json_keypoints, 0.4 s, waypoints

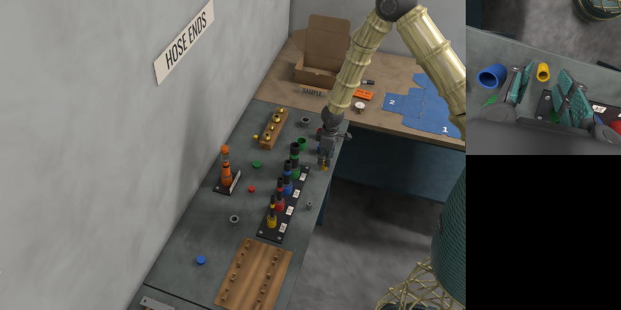R 545 -444 68, 0 1 -100, 15 99 1, 45. Base. Camera 555 838 1388, 20 -66 -72, -97 -25 -4
{"arm": {"points": [544.8, -445.3, 188.3, 539.8, -476.6, 68.0, 549.2, -412.3, 68.5]}, "base": [0.0, 0.0, 0.000]}

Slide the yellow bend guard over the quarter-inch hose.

{"arm": {"points": [543.6, -446.0, 163.0, 538.8, -477.4, 42.9, 548.3, -413.1, 43.2]}}
